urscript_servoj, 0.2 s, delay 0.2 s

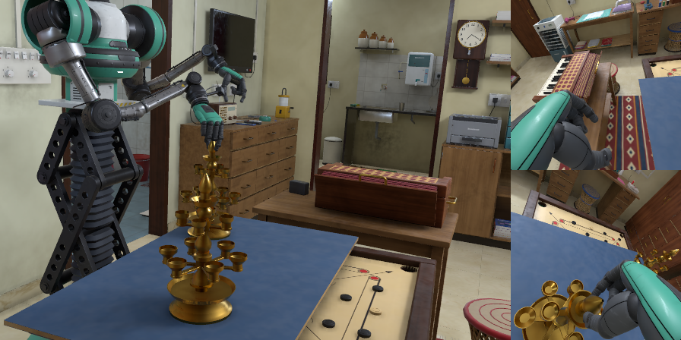R joints 20 -10 -58 95 -26 -109 78, 369 98 328, 1 3 -100, 87 -49 -1, 14, tips 14 26 124, 15 66 125, 6 45 63, -10 43 56, -22 42 51. L joints -33 28 62 132 67 -83 17, 279 463 460, 16 -33 -93, -91 -42 0, 28, tips 15 -17 124, 15 -76 126, 7 -43 74, -10 -40 66, -22 -39 60. Torso joints 435. Base. Camera 1073 -1378 581, -34 92 -20, 93 36 6
servoj([0.3463, -0.1742, -1.0118, 1.6599, -0.4620, -1.8971, 1.3647]) # right
rq_move(218) # right
set_thumb([0.014, 0.026, 0.124]) # right
set_index([0.015, 0.066, 0.125]) # right
set_middle([0.006, 0.045, 0.063]) # right
set_ring([-0.010, 0.043, 0.056]) # right
set_little([-0.022, 0.042, 0.051]) # right
servoj([-0.5844, 0.4951, 1.0798, 2.3033, 1.1648, -1.4532, 0.2988]) # left
rq_move(180) # left
set_thumb([0.015, -0.017, 0.124]) # left
set_index([0.015, -0.076, 0.126]) # left
set_middle([0.007, -0.043, 0.074]) # left
set_ring([-0.010, -0.040, 0.066]) # left
set_little([-0.022, -0.039, 0.060]) # left
set_torso([0.435])
set_base([0.000, 0.000, 0.0000])

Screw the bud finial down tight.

servoj([0.3480, -0.1830, -1.0088, 1.6493, -0.4658, -1.9024, 1.3727]) # right
rq_move(207) # right
set_thumb([0.014, 0.023, 0.124]) # right
set_index([0.015, 0.069, 0.125]) # right
set_ring([-0.010, 0.042, 0.056]) # right
servoj([-0.5837, 0.4954, 1.0797, 2.3002, 1.1662, -1.4527, 0.2969]) # left
rq_move(179) # left
set_index([0.015, -0.076, 0.125]) # left
set_middle([0.007, -0.044, 0.073]) # left
set_little([-0.021, -0.039, 0.059]) # left
set_base([0.000, 0.000, 0.0001])
